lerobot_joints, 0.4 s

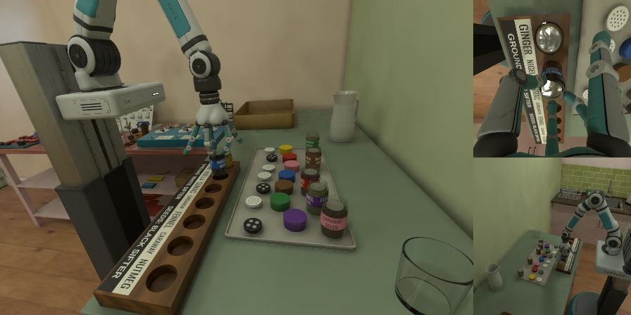R joints 9 27 130 0 23 51, 447 -59 140, 0 0 -100, 51 -86 0, 40, tips 0 -27 144, 96 -31 143, 16 23 145, -18 24 145, -95 -31 143. Torso joints 871. Base. Camera 646 -690 390, -19 90 -40, 98 17 -9
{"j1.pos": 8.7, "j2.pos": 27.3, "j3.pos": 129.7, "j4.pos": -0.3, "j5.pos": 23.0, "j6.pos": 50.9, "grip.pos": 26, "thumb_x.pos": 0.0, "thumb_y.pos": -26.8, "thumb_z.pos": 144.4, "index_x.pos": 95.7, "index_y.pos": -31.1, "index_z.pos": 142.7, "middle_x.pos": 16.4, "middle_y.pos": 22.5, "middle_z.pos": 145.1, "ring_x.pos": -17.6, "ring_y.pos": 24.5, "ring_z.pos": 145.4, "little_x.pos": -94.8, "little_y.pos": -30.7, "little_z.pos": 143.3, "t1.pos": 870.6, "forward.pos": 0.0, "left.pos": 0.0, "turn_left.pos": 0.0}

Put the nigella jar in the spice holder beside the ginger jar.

{"j1.pos": 7.9, "j2.pos": 28.8, "j3.pos": 129.3, "j4.pos": -2.3, "j5.pos": 21.9, "j6.pos": 53.6, "grip.pos": 16, "thumb_x.pos": 0.0, "thumb_y.pos": -3.8, "thumb_z.pos": 131.4, "index_x.pos": 99.9, "index_y.pos": -32.4, "index_z.pos": 139.7, "middle_x.pos": 2.4, "middle_y.pos": 4.5, "middle_z.pos": 133.2, "ring_x.pos": -2.2, "ring_y.pos": 6.1, "ring_z.pos": 134.3, "little_x.pos": -100.2, "little_y.pos": -32.4, "little_z.pos": 139.8, "t1.pos": 870.7, "forward.pos": 0.0, "left.pos": 0.0, "turn_left.pos": 0.0}
